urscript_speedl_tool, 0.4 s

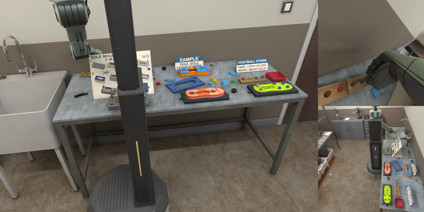R -512 718 1658, 0 100 0, 80 0 59, 5, tips 20 44 148, 31 69 150, 8 68 149, -13 52 67. Base. Camera 825, -2 57 82, 100 4 0

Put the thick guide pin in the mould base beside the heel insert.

speedl(in_tool([-0.017, -0.007, -0.210, 0.00, 0.00, 0.00]), a=5)
rq_move(255)
set_thumb([0.000, 0.000, 0.000])
set_index([0.000, 0.000, 0.000])
set_middle([0.000, 0.000, 0.000])
set_ring([0.000, 0.000, 0.000])
set_base([0.000, 0.000, 0.000])
